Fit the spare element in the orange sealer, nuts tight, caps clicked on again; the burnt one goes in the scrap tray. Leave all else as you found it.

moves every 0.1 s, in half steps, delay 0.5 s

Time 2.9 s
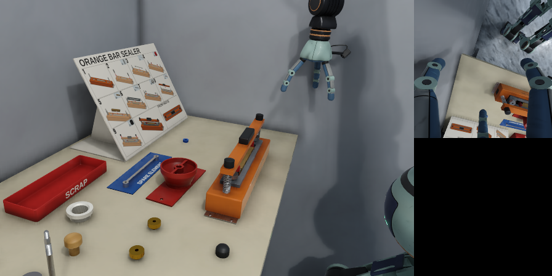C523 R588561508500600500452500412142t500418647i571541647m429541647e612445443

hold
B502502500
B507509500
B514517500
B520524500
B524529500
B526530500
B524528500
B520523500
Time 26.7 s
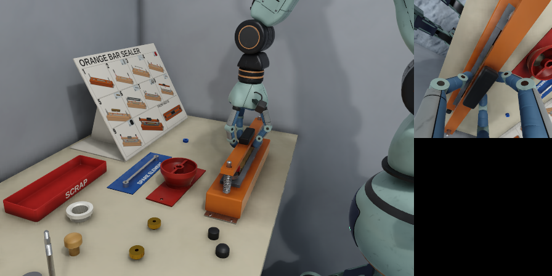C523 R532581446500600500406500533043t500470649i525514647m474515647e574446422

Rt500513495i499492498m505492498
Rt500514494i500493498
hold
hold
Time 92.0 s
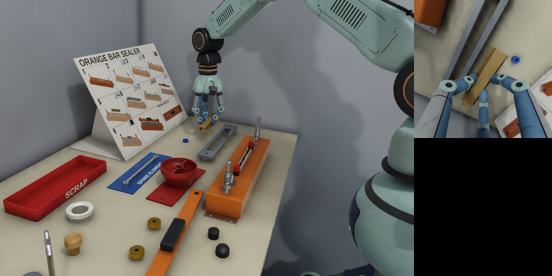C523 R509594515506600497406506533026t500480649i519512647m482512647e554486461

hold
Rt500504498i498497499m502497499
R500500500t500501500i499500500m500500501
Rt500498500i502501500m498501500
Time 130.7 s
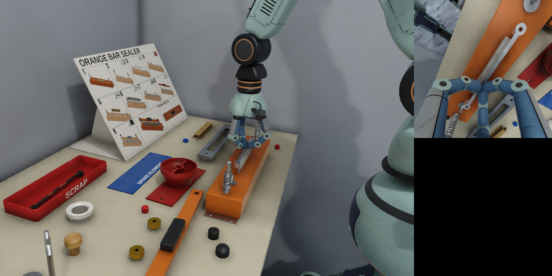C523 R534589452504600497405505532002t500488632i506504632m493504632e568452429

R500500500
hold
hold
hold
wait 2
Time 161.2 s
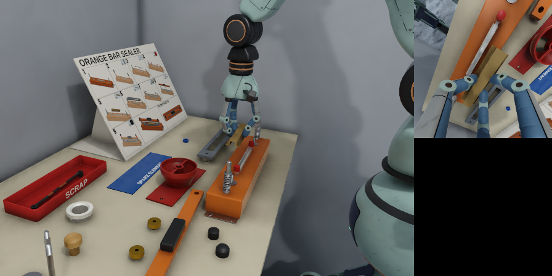C523 R529579455504600499405504532026t500480649i518512647m481512647e572449427

hold
hold
hold
R498500501500502500500
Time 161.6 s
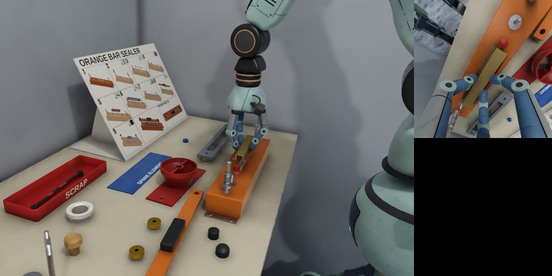C523 R532584446504600499406505533026t500480649i518512647m481512647e572448424

R500502500
R500504500501502502500
R500506500
R500506500501502502500
R500508500
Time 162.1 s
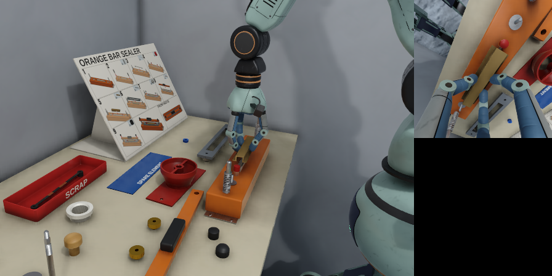C523 R532584446504600498406505532026t500480649i518512647m481512647e571449424

R500508500
R500510500
R500510500
R500510500
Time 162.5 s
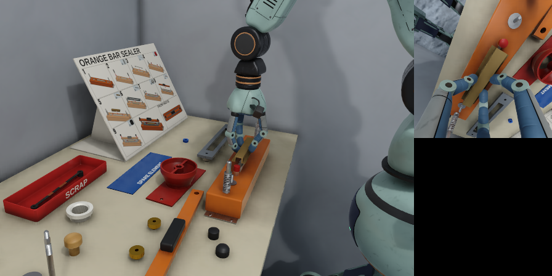C523 R532585446503600499406504534026t500480649i518512647m481512647e571449424

R500508500
R500508500
R500510500
R502510499
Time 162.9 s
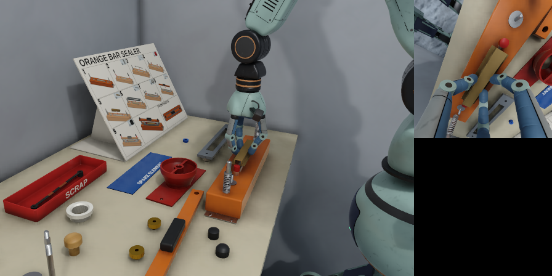C523 R532587446503600499406503535026t500480649i518512647m481512647e569450425

R500500500t500507498
Rt500505499
hold
Rt500507498i499497499m502496499
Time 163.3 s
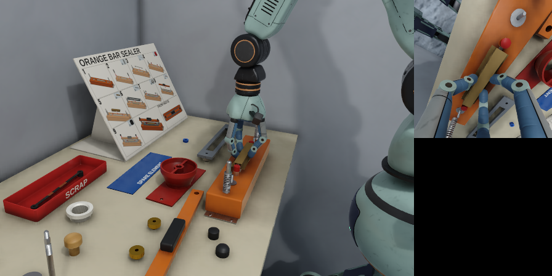C523 R532589446503600499406503535026t500480649i518512647m481512647e568451426

Rm501497499
Ri499498499m501498499
hold
R500492500
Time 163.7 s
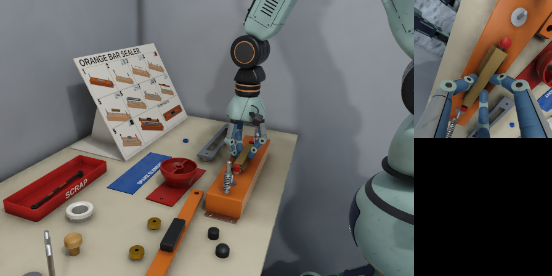C523 R532589446503600499406503535026t500480649i518511647m482512647e568451426

R500482500
R500478500
R500478500
R500484500
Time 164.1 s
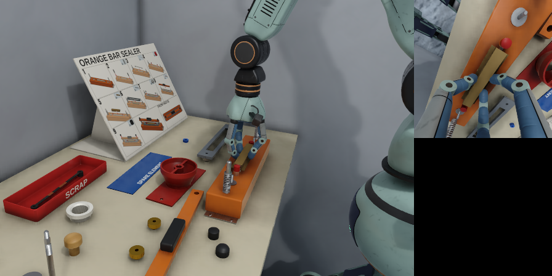C523 R532589446503600499406503535027t500480649i518512647m482512647e568451426

hold
hold
hold
hold
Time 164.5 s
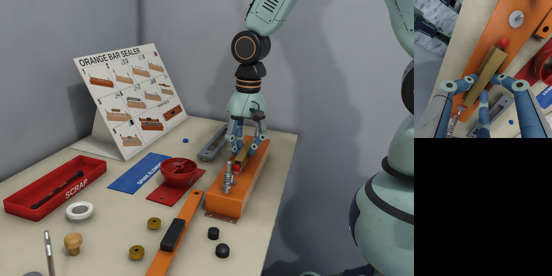C523 R532586446503600499406503535027t500480649i518512647m481513647e570449425

hold
R502502499501500497500
R502506499501500496500
R500508500
R500508500499500498500
R502508499
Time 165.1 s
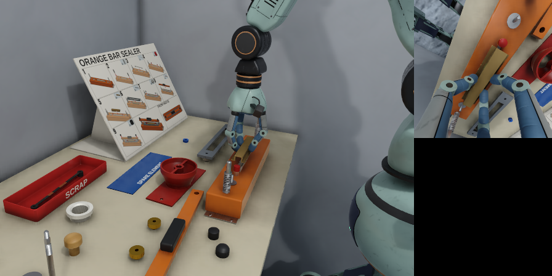C523 R532584446503600499406503535027t500480649i518512647m481513647e571448424

R500510500
R500510500
R500510500
R500510500
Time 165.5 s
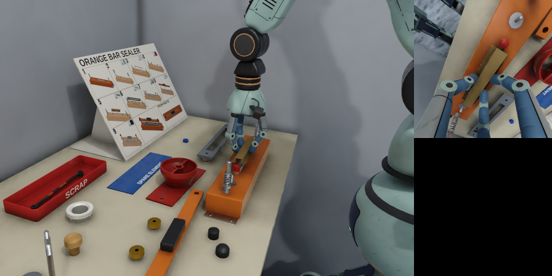C523 R532585446505600499406505535027t500480649i518512647m481513647e570449424

R501510502
R501510502
R500512500
R499512498
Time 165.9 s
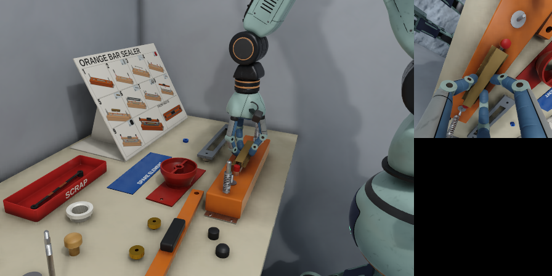C523 R532587446506600499406506535027t500480649i518512647m481513647e568450425

R500508500
R500504500
hold
hold
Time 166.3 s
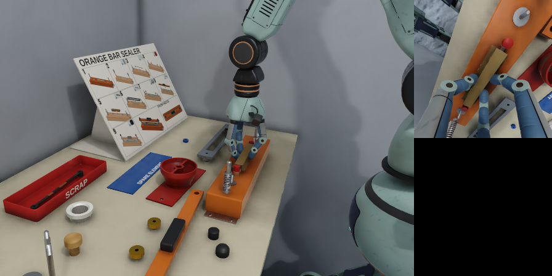C523 R532590446505600499406505535027t500480649i518512647m481513647e567452426

hold
hold
Rt500504499i499498500m501498500
R500500500t500501500i500499500m500499500
Rt500498500i501501500m499501500
